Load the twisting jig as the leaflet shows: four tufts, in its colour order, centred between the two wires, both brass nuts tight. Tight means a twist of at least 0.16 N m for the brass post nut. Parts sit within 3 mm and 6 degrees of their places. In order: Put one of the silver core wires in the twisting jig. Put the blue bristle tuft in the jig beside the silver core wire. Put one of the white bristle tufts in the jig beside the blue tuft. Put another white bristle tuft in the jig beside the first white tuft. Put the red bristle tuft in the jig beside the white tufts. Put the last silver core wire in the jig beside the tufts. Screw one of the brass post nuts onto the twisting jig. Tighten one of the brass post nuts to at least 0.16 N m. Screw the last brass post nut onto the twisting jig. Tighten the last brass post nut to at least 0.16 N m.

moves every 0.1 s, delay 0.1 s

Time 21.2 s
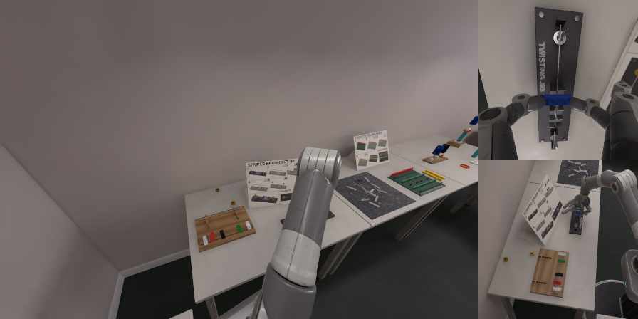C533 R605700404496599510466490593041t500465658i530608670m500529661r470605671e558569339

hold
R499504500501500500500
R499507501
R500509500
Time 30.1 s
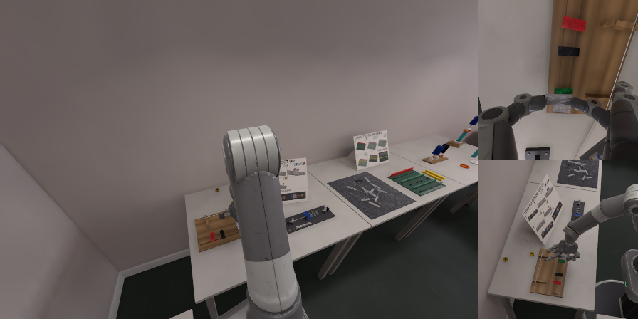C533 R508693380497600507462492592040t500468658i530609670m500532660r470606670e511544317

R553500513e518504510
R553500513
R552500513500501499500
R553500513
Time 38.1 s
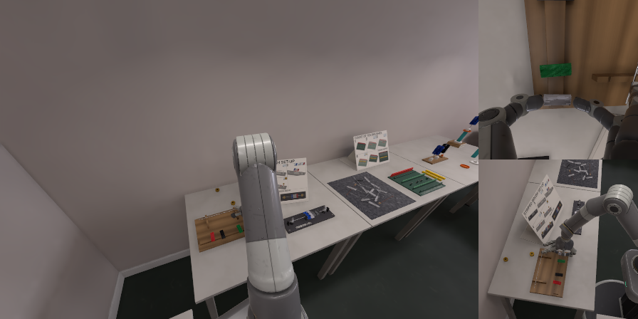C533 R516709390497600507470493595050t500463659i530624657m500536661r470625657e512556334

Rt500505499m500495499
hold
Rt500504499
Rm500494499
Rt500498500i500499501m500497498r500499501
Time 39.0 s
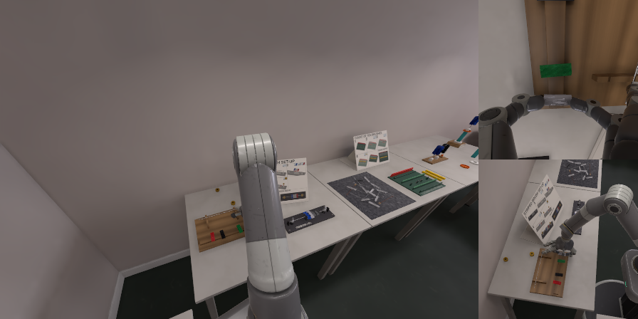C533 R516709390497600507470493595042t500465659i530620661m500530660r470620661e512556334

Ri500492506r500492506
Rt500503499i500493505r500492505
R500496500i500493504r500494504
R500488500i500495503r500496502e495494492
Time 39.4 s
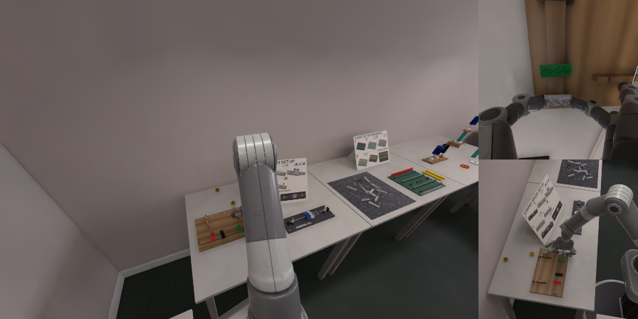C533 R516709390497600507470493595041t500466658i530610668m500530660r470609669e512555333

R505478501i500497502r500497502e498489486
R513470502500499500500
R526471504
R538478507
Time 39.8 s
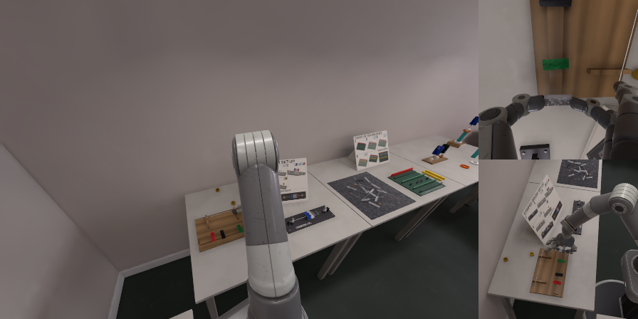C533 R519700391497600507470492595041t500466658i530606670m500530660r470606671e513551328

R546487509
R550493509500499500500
R551497509
R551500509
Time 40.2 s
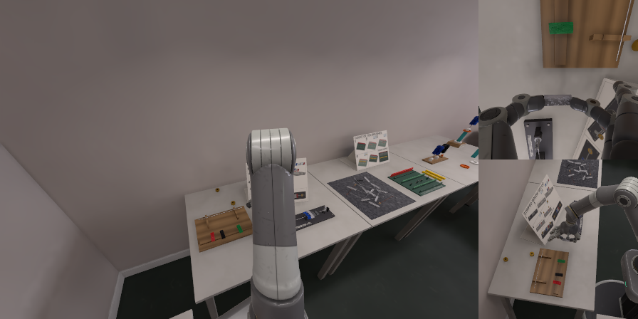C533 R537693394497600507469492595041t500466658i530606671m500530660r470605671e522549327

R550501509
R550500509
R550499509501499500500
R550500509
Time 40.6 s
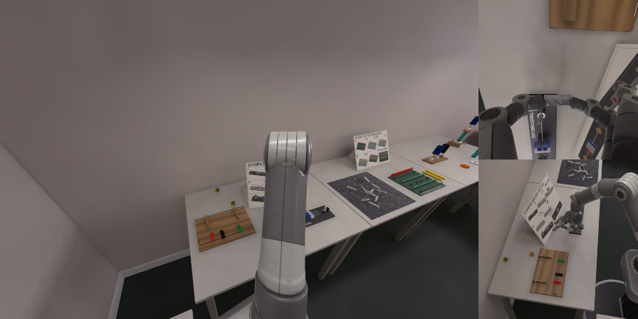C533 R563693399497600507468492594041t500466658i530606671m500530660r470605671e536554332

R550500509
R550500509501500499500
R550500508
R550500508501499500500
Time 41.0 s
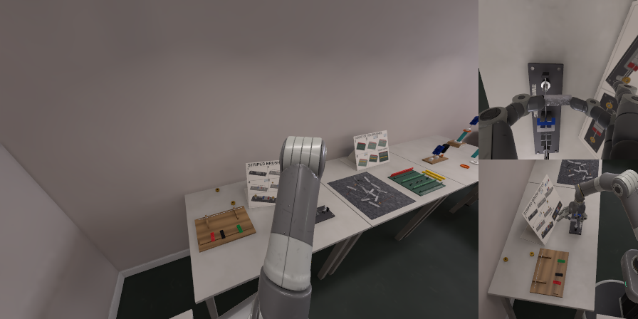C533 R585693403497600508467492594041t500466658i530606671m500530660r470605671e547560336

R550501509
R550504509
R545508508e523524511
R537513507
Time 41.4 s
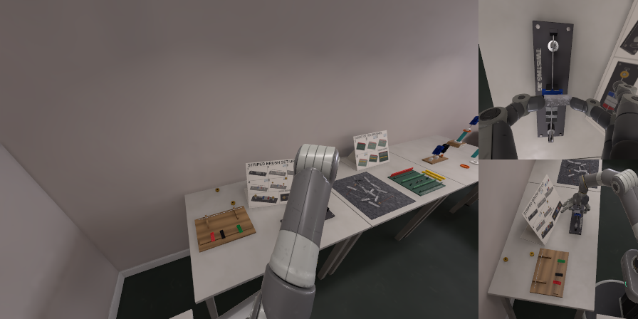C533 R604694406496600508466491594041t500466658i530606671m500530660r470605671e557567339

R524514504501499499500
R511511502
R503506500
hold
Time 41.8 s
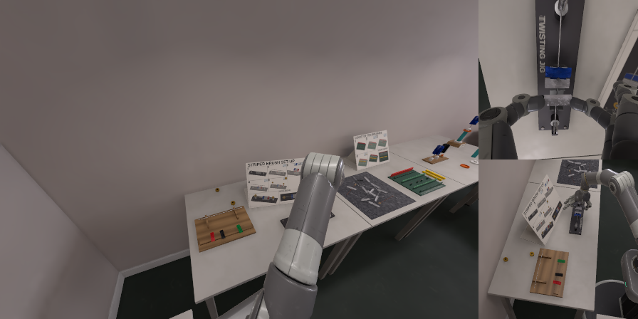C533 R616700409496600508465491593041t500466658i530606671m500530660r470605671e564575342

hold
hold
R499503500501500501500
R499507500503500501500
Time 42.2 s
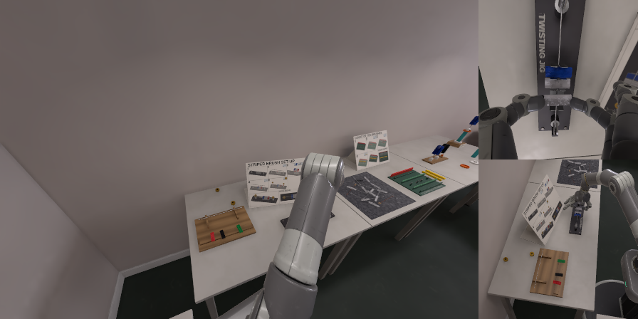C533 R616700409496599509465490593041t500466658i530606671m500530660r470605671e564575342

R500509499
R500509499501500501500
R500508500
R500507500
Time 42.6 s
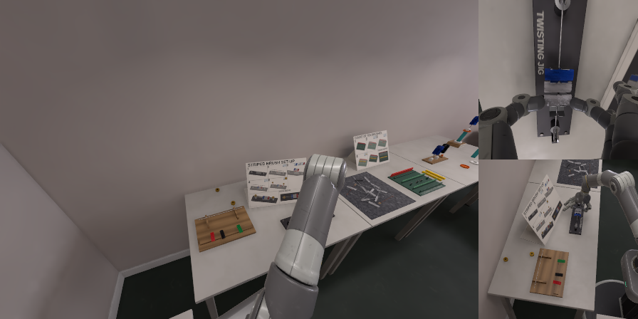C533 R616704408495599511466488593041t500466658i530606671m500530660r470605671e566577342

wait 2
R500500500
hold
Rt500502500
Rt500501500m500498499
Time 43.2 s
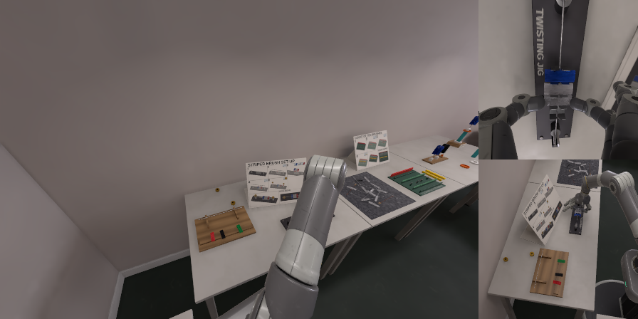C533 R616705408495599511466488593041t500466658i530606671m500530660r470605671e566577342

Rt500499500m500501500
Rt500498500m500503500
Rt500496501m500504500
Ri500502499m500505501r500502499
Ri500510493m500503501r500511493
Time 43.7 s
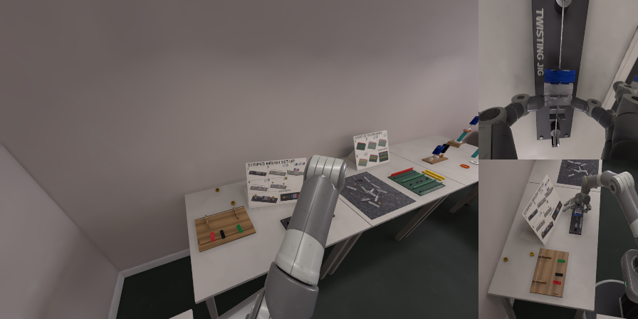C533 R616705408495599511466488593046t500463658i530606671m500533660r470605671e566577342

Rt500499501i500514490r500514490
R500497500t500500501i500513490r500513490
R499486500i500509493r500509493
R495475499i500505496r500506495
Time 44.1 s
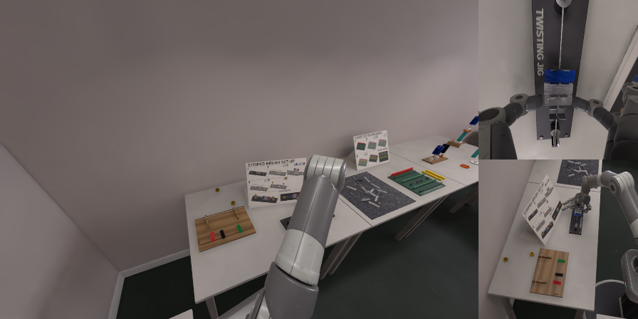C533 R616704408495599511466488593050t500462659i530620661m500535661r470620661e565576341

R479473495i500503497
R462477491499501500500
R451485488i500501499r500501499
R448493487
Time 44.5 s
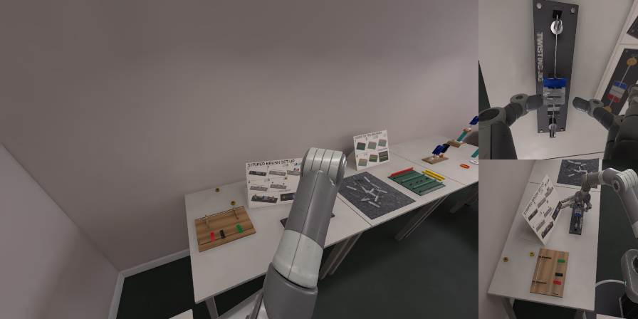C533 R604693406495599512466488593050t500462660i530624657m500535661r470624657e556564336

R447498488499500500500
R446500488499501500500
R446500488
R447500487499500500500
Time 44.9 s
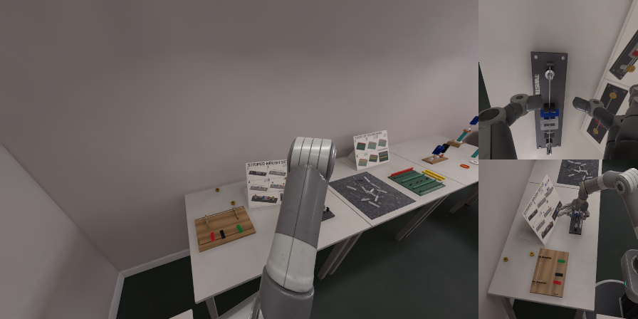C533 R581693400496599511467488594050t500462660i530624657m500535661r470625657e543555331

R447500487
R446500488498500500500
R446500488498501500500
R447500488
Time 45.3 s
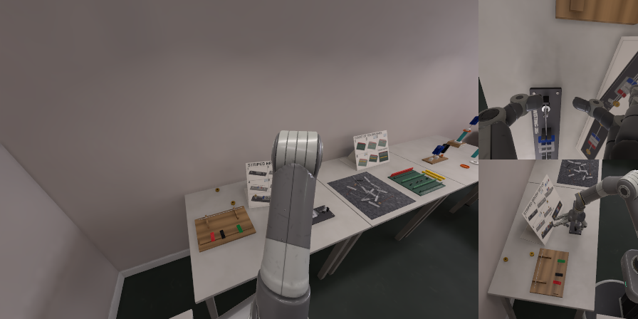C533 R557693394497599510468490594050t500462660i530624657m500535661r470625657e531550326

R448500487
R447500487
R446500488499501500500e472494490
R447500488e471496490
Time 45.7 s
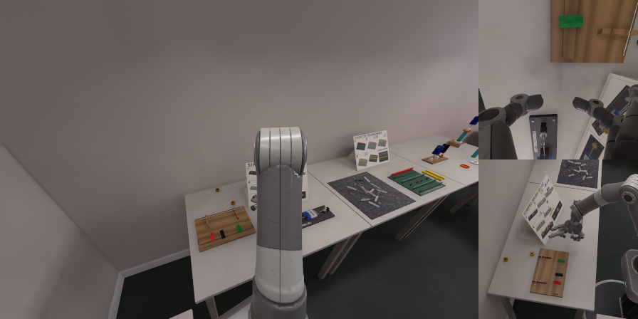C533 R533693389497600509469490594050t500462660i530624657m500535661r470625657e520546322

R447500487
R447500487499500500500
R447500488
R447500488
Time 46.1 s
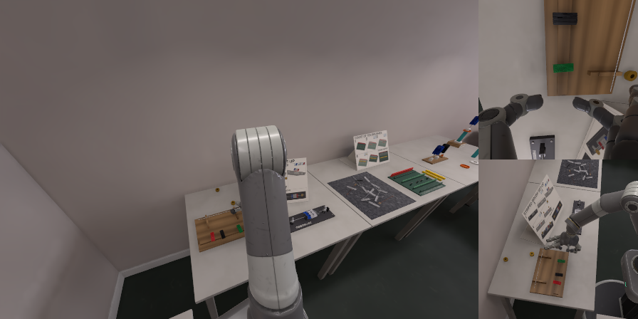C533 R510693383498600508470491595050t500462660i530624657m500535661r470625657e508545317

R447500488499501500500
R447500488
R447502488
R448504487
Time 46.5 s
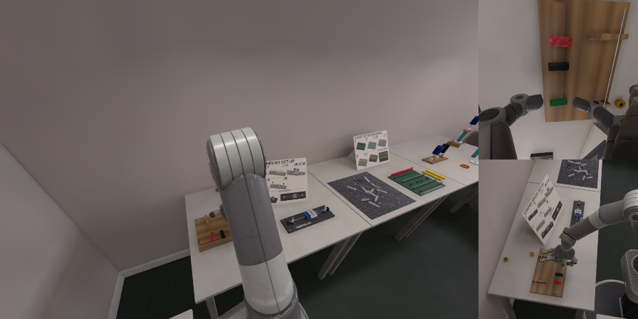C533 R486693377498600508471492595050t500462660i530624657m500535661r470625657e498546312

R454509489
R463513491
R479513495499500500500
R492509498
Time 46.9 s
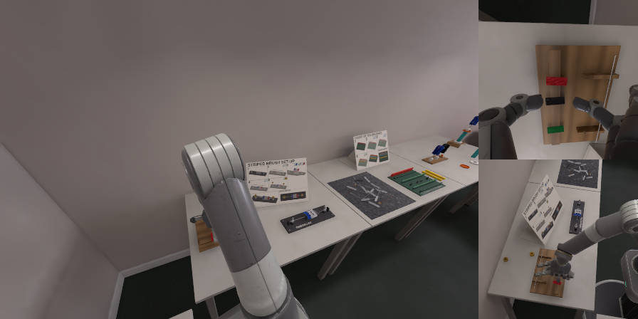C533 R468697373498600507470493595050t500462660i530624657m500535661r470625657e488549312

R499505500500500501500
hold
hold
hold
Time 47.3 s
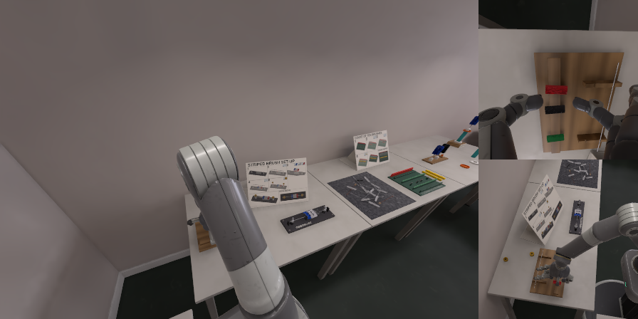C533 R467699373498600507471493595050t500462660i530624657m500535661r470625657e488550313

R500505500
R499512500500501500500
R499516501
R499517501
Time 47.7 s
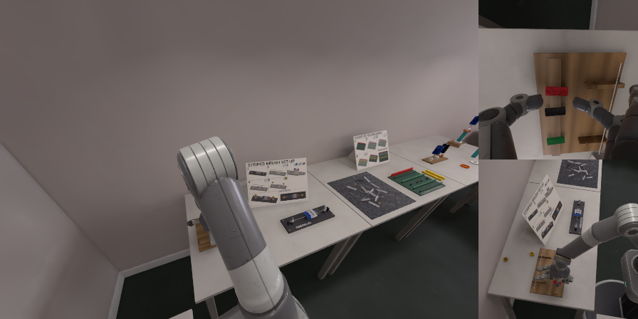C533 R467703372498600507472493596050t500462660i530624657m500535661r470625657e486552316

R500515500
R500511500
R500506499
hold
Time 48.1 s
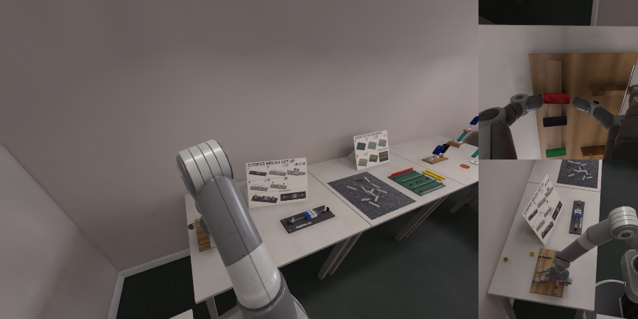C533 R467708373498600506472493596050t500462660i530624657m500535661r470625657e485555319

hold
hold
Rt500504498m500496499
Rt500505498m500495499
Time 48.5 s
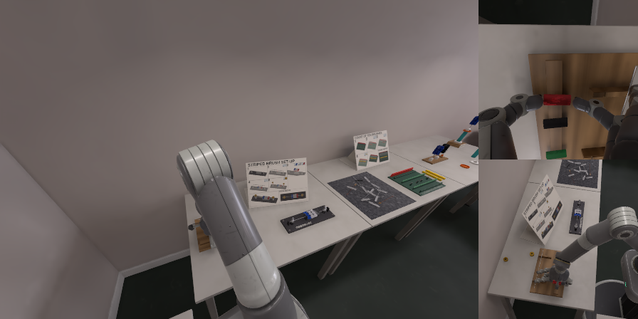C533 R467709372498600507472493596049t500463659i530624657m500535661r470625657e485555319

hold
Rm500494499
Rm500494500
Rt500504500m500498499r500499501
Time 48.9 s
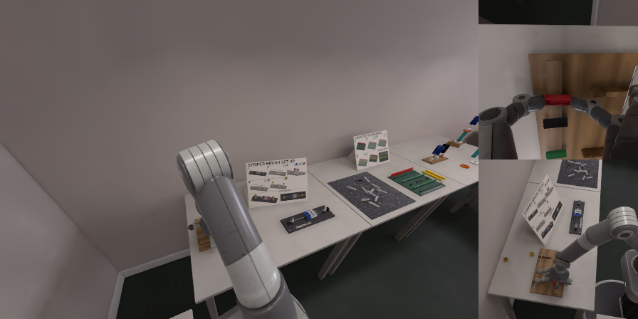C533 R467709373498600507472493596040t500466658i530624657m500530661r470625657e485555319

Rt500506499i500495505m500497498r500494505
Ri500493506r500493506
Rt500504499i500493506m500495498r500492506
Ri500493505m500495498r500492506
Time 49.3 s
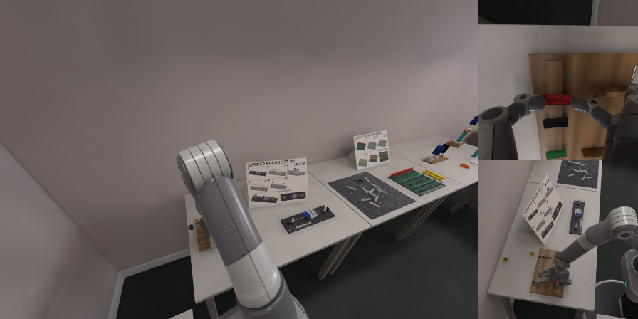C533 R467709372498600507472493596040t500468658i530618662m500532661r470618663e485555319

Ri500492505r500492506
R500499501i500493505r500492505
R501492501i500492505r500494504
R503482501
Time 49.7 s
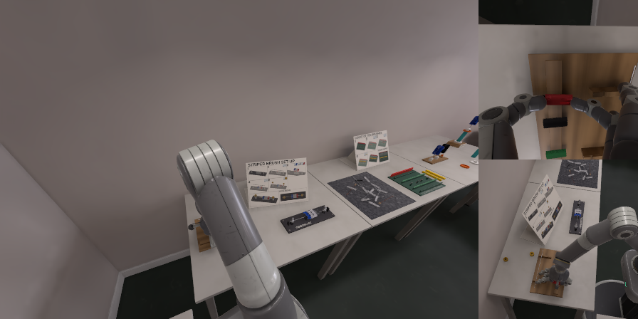C533 R467708373498600507472493596040t500468658i530611667m500531661r470609669e485555319

R512472502r500497502
R523468505
R537474509
R547484511
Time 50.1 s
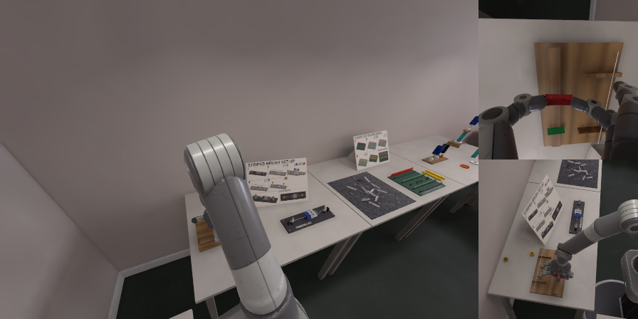C533 R477695375498600507472493596040t500468658i530606670m500531661r470606671e494547313

R552493512500499500500
R553498512
R553499512
R553500513
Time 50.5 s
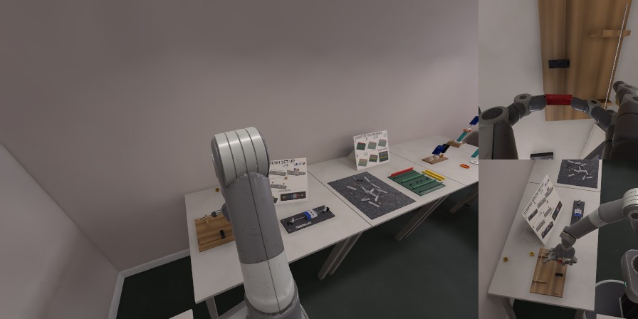C533 R497693380497600507471492595040t500468658i530606670m500531661r470606671e503545315

R553500513500499499500
R553500513e519503511
R553500512e520504512
R553500512e522505512
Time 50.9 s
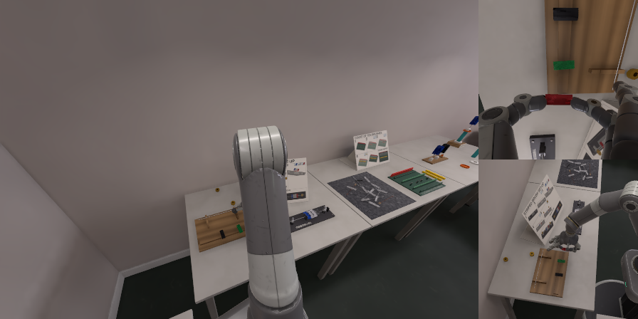C533 R520693386498600507469493595040t500468658i530606670m500531661r470606671e513546320

R554500513e523506512
R554500512500499500500e523507512
R553500512
R553500512
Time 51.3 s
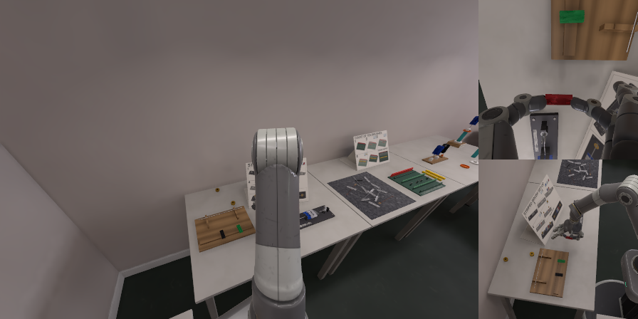C533 R547693392497600507468493595040t500468658i530606670m500531661r470606671e526549327

R553499513501500499500
R553500513
R553500512
R553500512500499500500
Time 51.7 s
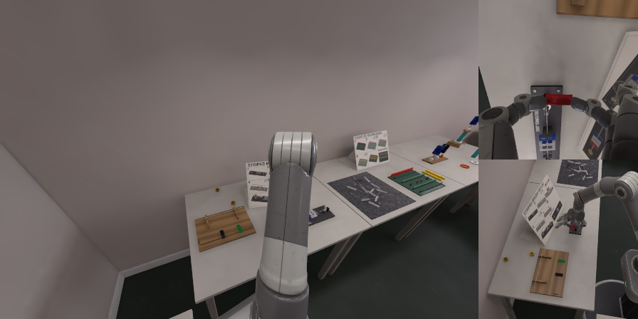C533 R571693398498600507468493594040t500468658i530606670m500531661r470606671e538554332

R553500512
R553500512
R552500513
R552500513501499499500
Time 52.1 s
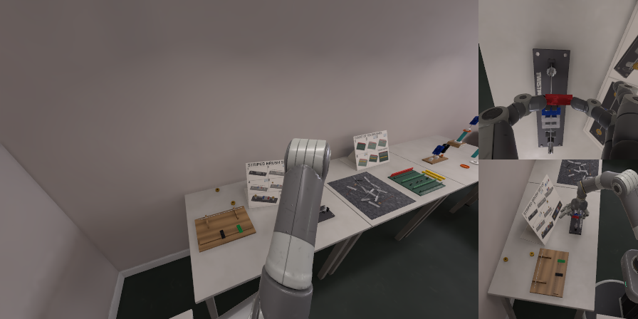C533 R594693403497600507467493594040t500468658i530606670m500531661r470606671e550562337

R553502512
R552504512
R544510510
R534514508
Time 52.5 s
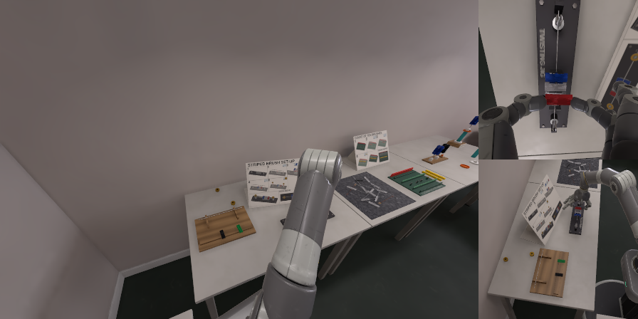C533 R616695409498600507466493594040t500468658i530606670m500531661r470606671e562573341

R519512505
R507508502
R501504500
hold
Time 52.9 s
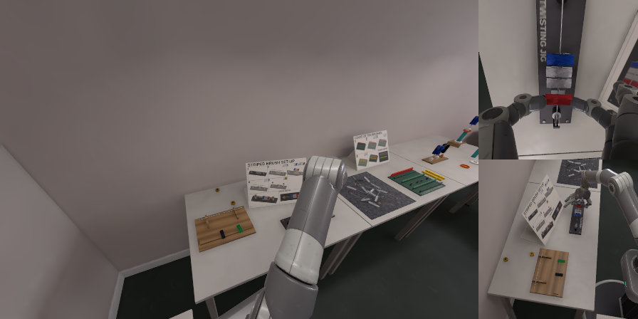C533 R622699410498600507466492594040t500468658i530606670m500531661r470606671e566578343

hold
R500500500500499500500
hold
hold
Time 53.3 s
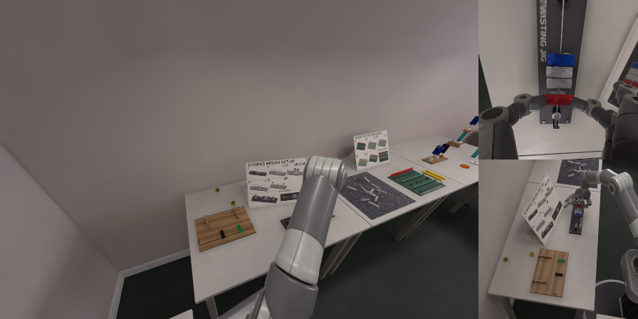C533 R622700410498600507465492593040t500468658i530606670m500531661r470606671e566578343

R499503500
R498507500499500500500
R499509500
R500509500
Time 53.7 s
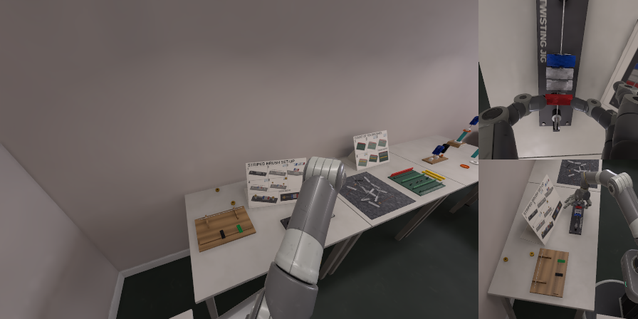C533 R621702410498600506465493594040t500468658i530606670m500531661r470606671e566580344

R500507500
R500506500
R500504500
hold
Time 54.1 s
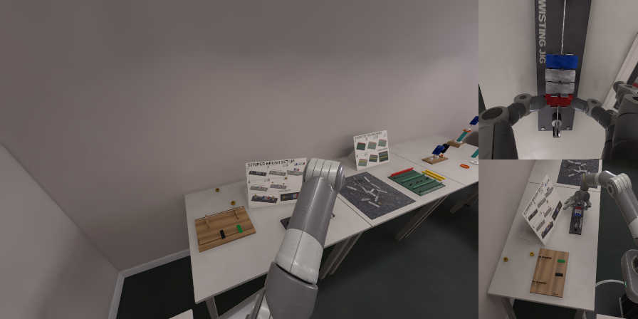C533 R621705410498600506465493594040t500468658i530606670m500531661r470606671e567581344

hold
Rt500502499m500496498
Rt500501500m500499500
Rt500499500m500501500
Rt500498500m500502500
Rt500496500m500504501
Rt500495501i500506496r500506496
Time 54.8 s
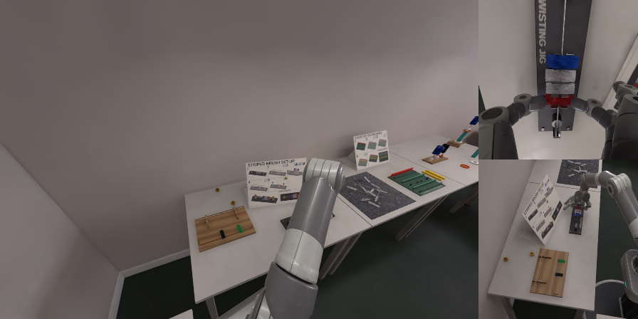C533 R621705410498600506465493594042t500467658i530606670m500533661r470606671e567581344

Ri500512492r500512492
Ri500513491r500515490
R500498500i500511492r500512491
R499487500i500508494r500507494
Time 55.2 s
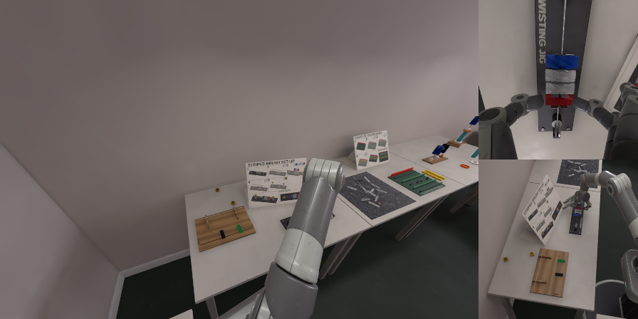C533 R621705410498600506465493594049t500463659i530618663m500535662r470619662e567581344

R495475500i500505496
R481470499r500503497
R465474499500500501500r500503497
R453483499r500504496
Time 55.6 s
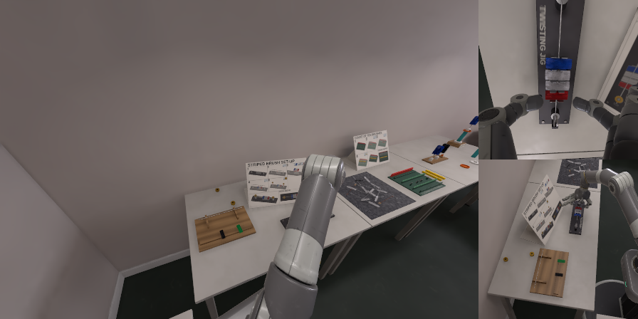C533 R615695410498600507465493593049t500463659i530624658m500535662r470622660e561572341

R448492499i500501499e468479496
R446497498
R447499498
R447499496
